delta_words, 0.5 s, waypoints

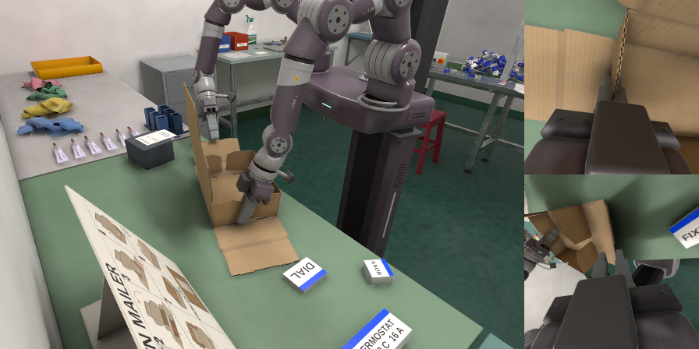R -155 469 1041, 22 76 -61, -22 65 73, 17. L -39 525 670, -36 93 -11, -31 0 95, 6. Base. Camera 545, 1 51 86, 100 -2 0

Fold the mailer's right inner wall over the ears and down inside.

R right 11 up 15 near 30 tipaway 1 tipleft 1 open 38 L right 1 down 6 tipaway 0 close 2 B500499499
